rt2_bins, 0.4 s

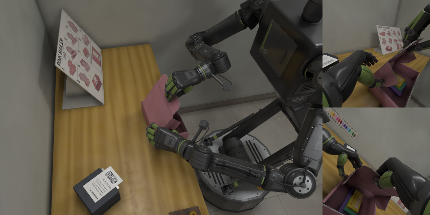R 479 18 971, 50 0 -87, 85 19 49, 0, tips 12 40 124, 17 52 125, 4 51 125, -14 49 122, -27 48 109. L 528 84 882, -4 -76 -64, -89 31 -32, 61, tips 15 -9 125, 21 -84 126, 4 -84 126, -12 -85 122, -28 -87 109. Base. Camera 687 620 1680, -17 -62 -77, -97 23 4

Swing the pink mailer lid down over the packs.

0 95 130 92 127 79 127 255 129 129 128 128 127 128 128 129 129 128 129 128 127 129 128 123 129 112 128 128 128 98 128 127 128 128 128 128 128 128 128 128 128 128 128 128 128 128 128 128
